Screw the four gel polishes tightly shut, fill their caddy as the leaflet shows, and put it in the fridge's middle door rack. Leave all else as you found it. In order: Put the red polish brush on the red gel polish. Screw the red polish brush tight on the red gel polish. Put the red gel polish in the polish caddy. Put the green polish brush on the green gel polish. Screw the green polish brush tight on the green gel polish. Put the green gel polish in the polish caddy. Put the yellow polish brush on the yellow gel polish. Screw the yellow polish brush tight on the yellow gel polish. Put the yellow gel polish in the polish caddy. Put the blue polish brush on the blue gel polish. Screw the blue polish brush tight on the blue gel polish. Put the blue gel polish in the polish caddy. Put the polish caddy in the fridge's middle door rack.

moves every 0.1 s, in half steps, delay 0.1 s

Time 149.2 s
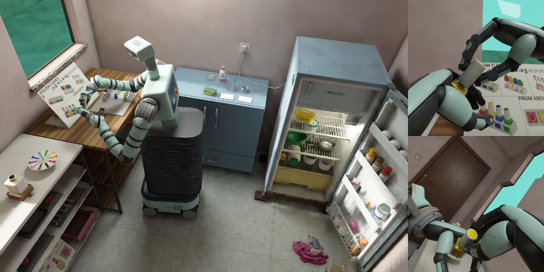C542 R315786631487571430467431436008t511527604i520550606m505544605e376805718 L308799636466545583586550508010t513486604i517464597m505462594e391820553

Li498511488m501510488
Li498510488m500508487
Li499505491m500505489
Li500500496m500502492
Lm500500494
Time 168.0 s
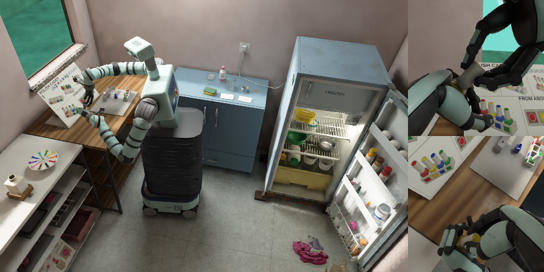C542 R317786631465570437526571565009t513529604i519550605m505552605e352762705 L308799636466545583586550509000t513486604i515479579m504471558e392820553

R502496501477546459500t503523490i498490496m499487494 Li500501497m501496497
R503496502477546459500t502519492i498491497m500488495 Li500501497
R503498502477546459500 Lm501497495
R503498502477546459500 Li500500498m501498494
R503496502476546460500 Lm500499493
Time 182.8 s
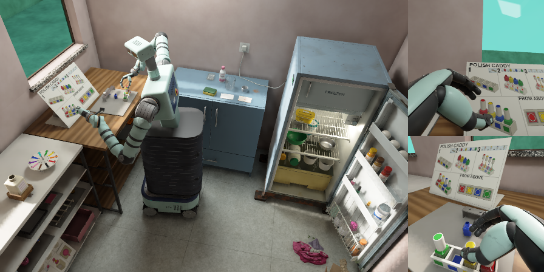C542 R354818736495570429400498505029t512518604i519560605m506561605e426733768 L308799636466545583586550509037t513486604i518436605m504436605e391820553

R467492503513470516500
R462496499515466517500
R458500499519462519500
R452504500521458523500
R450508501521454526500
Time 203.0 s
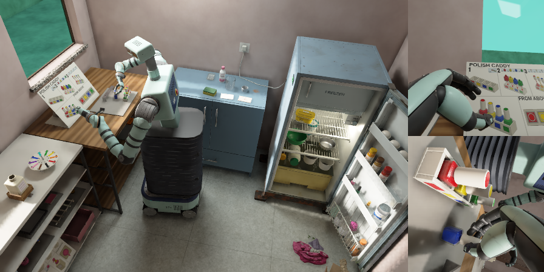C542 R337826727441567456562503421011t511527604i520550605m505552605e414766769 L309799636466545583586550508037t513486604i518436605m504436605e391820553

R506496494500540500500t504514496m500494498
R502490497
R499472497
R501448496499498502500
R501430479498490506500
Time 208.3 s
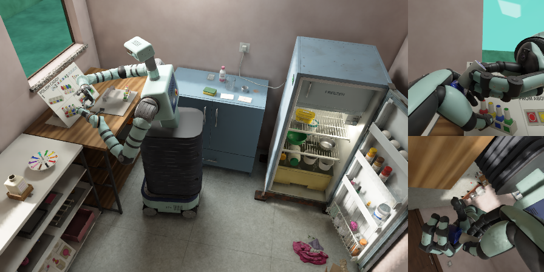C542 R316788631485506401590543489011t513528604i520551605m505552605e360778721 L308799635466545583586550509019t513486604i519454602m504454599e392820553

Li499512491m500512489
Li499509492m500510488
Li499505494m500509488
Li499503494m500508487
Li499503494m500505489
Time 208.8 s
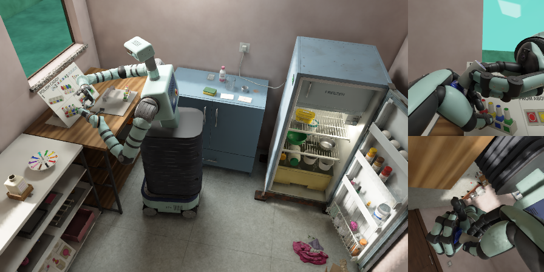C542 R316788631485506401590543489011t513528604i520551605m505552605e360778721 L308799635466545583586550508001t513486604i516473589m504472582e392820553

Li499502494m500502491
Li500502494m500500494
Li501501495m500499495
Li501500495m500498495
L503496502i501499496m500498495
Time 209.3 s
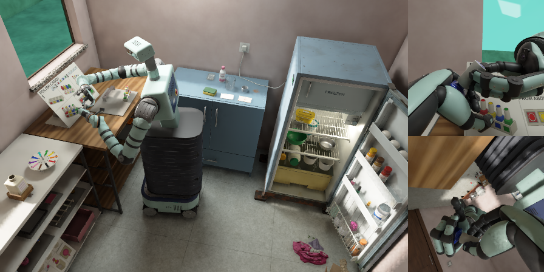C542 R316788631485506401590543489011t513528604i520551605m505552605e360778721 L308799635466545583586550508000t513486604i516476579m504476567e391820553

Li501499496m500498495
Li500499496m500497496
Li499499496m500497496
Li499499495m500497496
Li498499495m501497496
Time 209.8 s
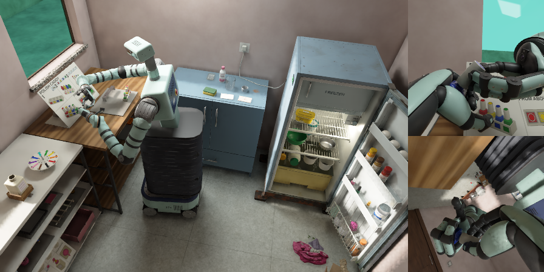C542 R316788631485506401590543489011t513528604i520551605m505552605e360778721 L309799636466545583586550508000t513486604i516474572m504472560e391820553

Li499499494m501497496
Li499499494m502497496
Li501500494m501497496
Li503499494
Rt500507498i499497499m500496498 Li504499495
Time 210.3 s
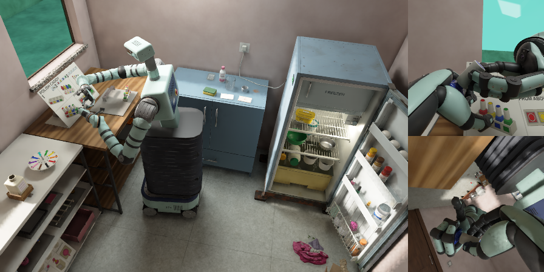C542 R316788631485506401590543489011t513528604i520551605m505552605e360778721 L309799636466545583586550509001t513486604i515473563m505471559e392820553

Rt500501500i500499500m500499500
R503496502t500499500i500501500m500501500
Rt500499500i500502500m500502500
R503492499516496505500t500498500i500502500m500502500 Lm499497496
R503486495551486517500t500498500i500503500m500503500 Lm498497495
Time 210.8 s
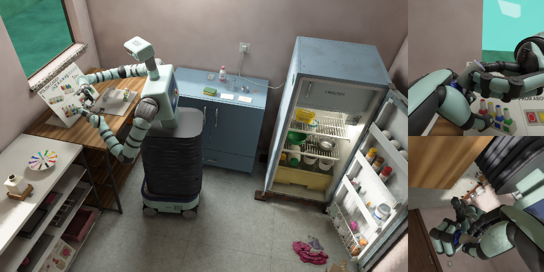C542 R316788632485507401589544490015t513526605i520552605m505555606e360778721 L309799636466545583586550508002t513486604i519472560m505470559e392820553

R504482491576482530500t500492500i500508500m500507500 Lm497498495
R505482492581486541500m500506500 Lm498498494
R506484494579492551500 Lm500498494
R508488495573494560500 Lm502498494
R508490495564486563500
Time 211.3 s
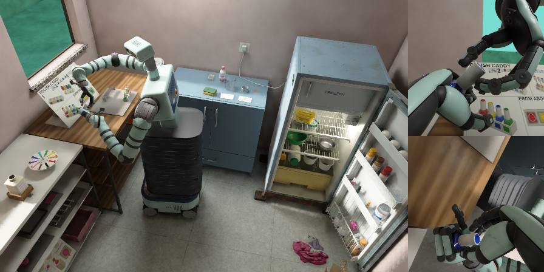C542 R317786631480564426567564537030t513518605i520560605m505561606e353750713 L309799636466545583586550509002t513486604i519472560m503471558e392820553

R508492495553470565500
R507494497544454564500
R504496501538440558500
R503496502536432552500
R503496502537432550500
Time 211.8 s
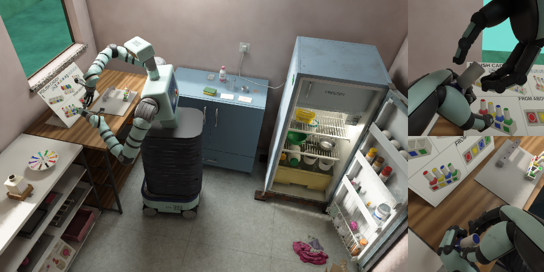C542 R317786631462574444500561580031t513518605i520561605m505562606e354729704 L309799636466545583586550509002t513486604i519472559m504471557e392820553

R504498501529446540500
R504498501513472520500
hold
hold
R504498501494502501500t500504500i500498500m500497500
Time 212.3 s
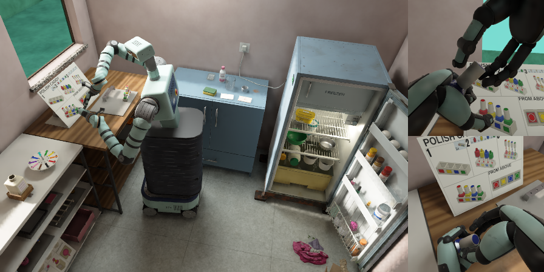C542 R317786631463574444461542582031t513518605i520561605m505562606e356723704 L309799636466545583586550509002t513486604i519472559m504471557e392820553

R506498499491502503500t500507500i500492500m500491500
R504498501i500489500m500489500
Rt500506500i500495500m500494500
Rt500505500i500496500m500496500
Rt500504498i500498499m500497498
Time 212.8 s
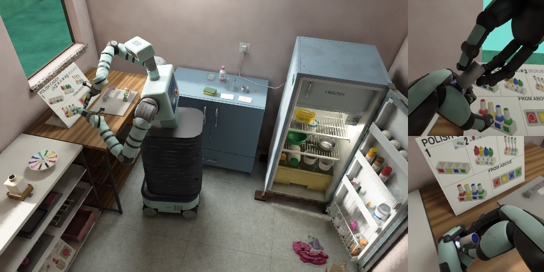C542 R317786630461571441461545580013t513526605i520552606m505552606e356724705 L309799636466545583586550509002t513486604i519472559m504471557e392820553

Rt501512495i499493497m500493496
R502498501497504498500t502520492i498490496m499489495
R502498501488520485500t502523491i498489496m499489495
R502496501479536470500t503527487i497487495m499486493
R502498501475544462500t504527487
R503498502473546461500i498486495m500485493e490538508
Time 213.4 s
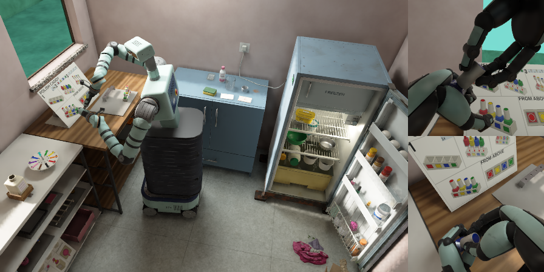C542 R317786630461571441480556581009t513528604i520550605m505551605e355726706 L309799636466545583586550509002t513486604i519472559m504471557e392820553

R503498502473548461500t503525489i498487495m500486493
R502496501475548462500t502522491m499487494
R502496501475546462500t502519493i498490497m498489495
R503498502473546461500t502516494i499492497m499491496
R503498502473546461500t502513496i499493498m500492497
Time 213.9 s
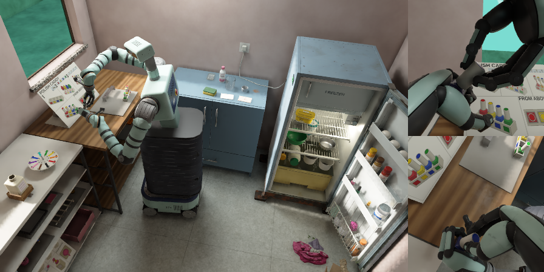C542 R317786630461571441538570560010t512528604i520550605m505551605e353736708 L309799636466545583586550508002t513486604i519472559m504471557e391820553

R502498501473546461500t502511496i499495498m500493497
R502498501473546461500t502510497i499496498
R502498501473546461500m499494497
R503498502475548462500t502512496i499495498m499493497
R504498501475548462500t502516494i498493498m499491496
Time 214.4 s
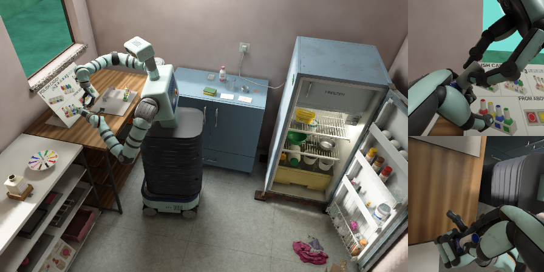C542 R317786631461571441581556515011t513527604i520550605m506551605e353748712 L309799636466545583586550509001t513486604i519472559m504471557e392820553

R504498501473546461500t502519493i498492497m500490495
R502498501472546463500t503520492i498491497
R502498501472546463500m499489495e515566521
R504498501473546461500
R503498499473546461500t502519493
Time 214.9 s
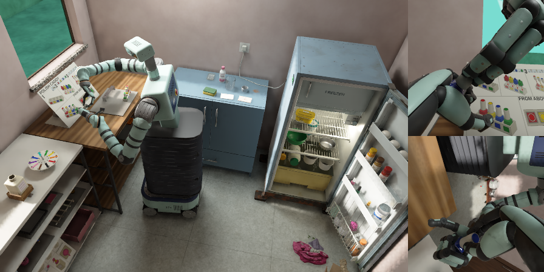C542 R317786631461571441591520463010t513528604i520550605m505551605e355763719 L309799636466545583586550508001t513486604i519472559m504471557e392820553

R503498499475546462500t502518493m500490496
R503496499475546462500
R503496499473548461500t502517494i498492497m501492496
R503498499472548463500t501516494
R503498502472546463500t501515495i499493497m500492496
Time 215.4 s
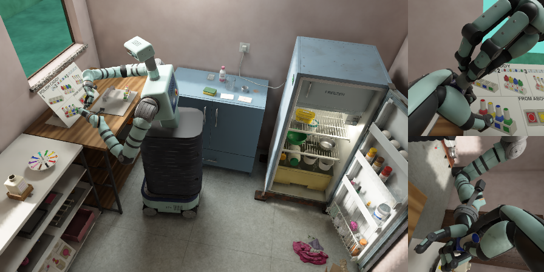C542 R317786630461571441564475427010t513528604i520550605m505550605e362779725 L309799636466545583586550508002t513486604i519472559m505471557e392820553

R504498501473546461500t501514496i499493498e535556508
R503498499475544465500
R503496499484526477500m500492497
R504496498494508491500
Rt502512496i499495498m500493497
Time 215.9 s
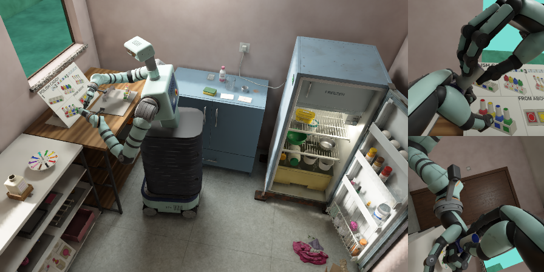C542 R318786631461570441520444420010t512527604i520549605m505550605e371792728 L309799636466545583586550508002t513486604i519472559m505471557e392820553

Rt501511496i499496498m499494497
Rt501508498i499497499m500496498
Rt500503500i500499500m500499500
R503496502t500499500i500501500m501500500
Rt500499500i500501500m500501500
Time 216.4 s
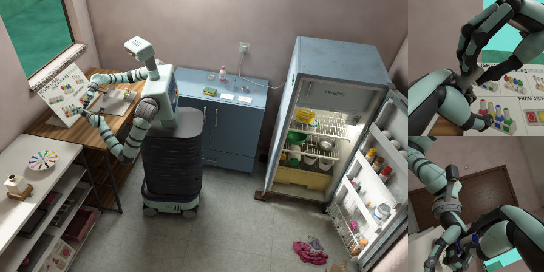C542 R318786630461570441519443420012t512526605i520550605m505551605e371792728 L309799636466545583586550508002t513486604i519472559m504471557e392820553

R503496499504496505500t500499500i500502500m500502500
R501498498519470526500t500498500i500502500m500503500
R500500500534440551500t500495500i500506500m500506500
R502498501540428559500t500494500i500507500m500507500
R503496499542426561500t500496500i500506500
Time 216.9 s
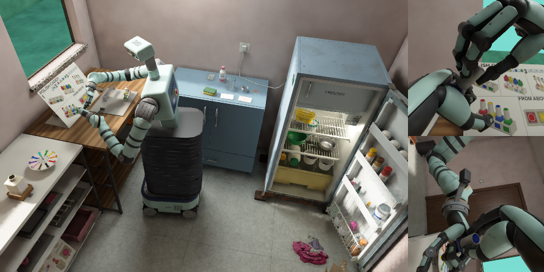C542 R318786631460570441556468424021t512522605i520555605m506556606e363780726 L309799636466545583586550509002t513486604i519472559m504471557e392820553

R503494499542426561500
R502494501541426562500
R502494501541426562500
R502494501543428562500
R503496499543428562500
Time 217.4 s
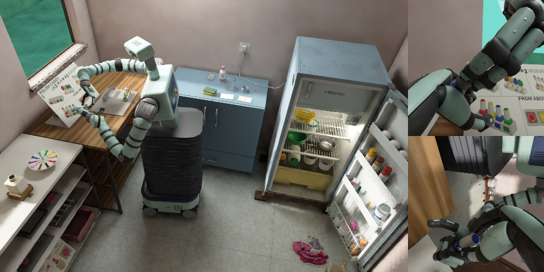C542 R317786631461570440592529474028t512519605i520559605m506560606e355760718 L309799636466545583586550509002t513486604i519472559m504471557e392820553

R503496499542426561500
R503496499542428561500
R502496501541428562500
R502496501541428562500
R503496499542428561500
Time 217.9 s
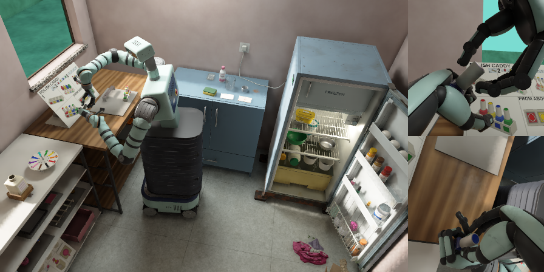C542 R317786631461570441549570551028t512519605i520559605m506560606e353738709 L309799636466545583586550509002t513486604i519472559m504471557e392820553

R503496499542428561500
R503496499539432557500
R504496501523458534500
R504496501507488512500
hold
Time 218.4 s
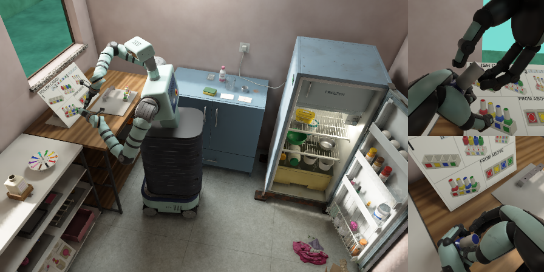C542 R317786630461571441473552581028t512519605i520559605m506560606e355726706 L309799636466545583586550509002t513486604i519472559m504471557e392820553

hold
R503498499498502499500t501505500i500498500m500496500
R503498499497504501500t501507500i500495500m500494500
Rm500494499
Rt500506499i500495500m500494499
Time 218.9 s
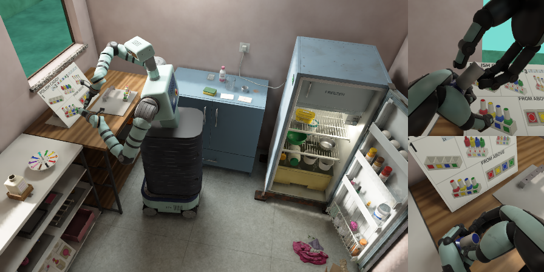C542 R317786630460570441474553581022t513522605i520557605m506557606e355725705 L309799636466545583586550509002t513486604i519472559m504471557e392820553

Rt500504500i500495500m500495500
Rt500501500i500499500m499500500
Rt501512496i499496498m499495497
R503498499497504498500t502523490i498491496m499490494
R503498502488518485500t502524489i498490496m500489494
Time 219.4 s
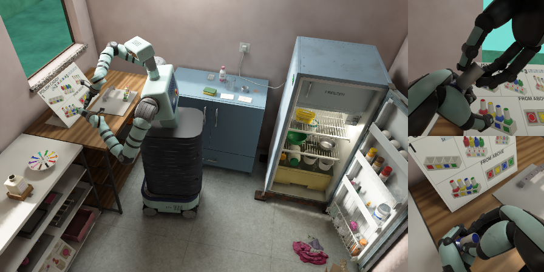C542 R317786630460570441474553581012t513527605i520552605m505553605e355726705 L309799636466545583586550509002t513486604i519472559m504471557e392820553

R503498502481534471500t501518492i499492497m500491496
R502498501475542465500t502520491i498491497m500489495
R502498501474544464500t502523489i498490496m499488494e491542511
R502498504475544462500t503526488i498488496m499486494
R503498502475544462500t503527487i498488495m499486493
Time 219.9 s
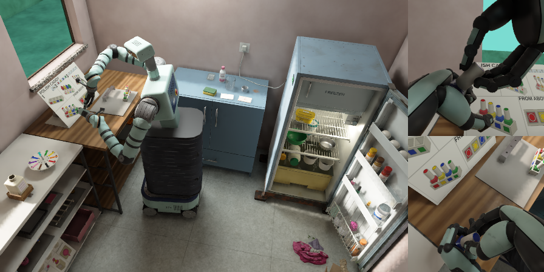C542 R317786630459570441514568571009t513530603i520551604m505552604e354732707 L309799636466545583586550509002t513486604i519472559m504471557e392820553

R503496502474544464500
R503496502474544464500t502525488i498489496m500487494
R503498502474544464500t502524489i498490496m501488494 Lm500496497
R503498502474544464500t502523490 Li500499499m500496498
R503498502472544463500t502522491i498491497m500488495
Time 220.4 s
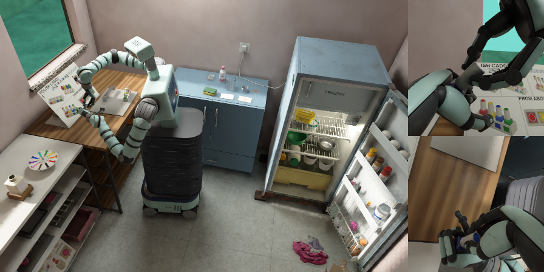C542 R317786630459570441564568536009t513530604i520550604m505552604e353743710 L309799636466545583586550509002t513486604i519472559m504471558e392820553

R502498501472544463500t502521491i498492497m499489495
R503498499475544462500t502520491 Lm501497495
R504498501475544462500t502518492i498492497 Lm501498494
R504498501474542464500m500490495
R502498501474542464500t502519492m500489495
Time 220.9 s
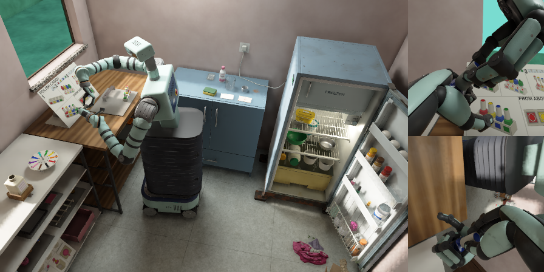C542 R317786630459570441590541487009t513530604i520551604m505552605e354756716 L309799636466545583586550509002t513486604i519472559m505470558e392820553

R502498501474544464500t502521491
R504498501474544464500i498491496m499488494
R504496501472544463500t502519492i498492497m499489495
R503496499472544463500t502520492i498491497
R503498499474544464500t502519492i499492497
